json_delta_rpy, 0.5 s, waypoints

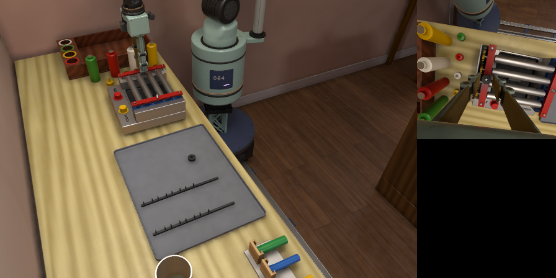R 307 -388 152, 0 0 -100, 94 34 0, 39. Base. Camera 1701 -249 980, -73 8 -68, 11 99 0

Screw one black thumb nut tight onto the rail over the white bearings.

{"arm": {"position": {"x": -0.7, "y": 0.1, "z": -0.1}, "rotation": {"roll": 0.0, "pitch": -0.2, "yaw": -0.3}, "grip": 0.09}, "base": {"forward": 0.1, "left": 0.1, "turn_left": 0.0}}
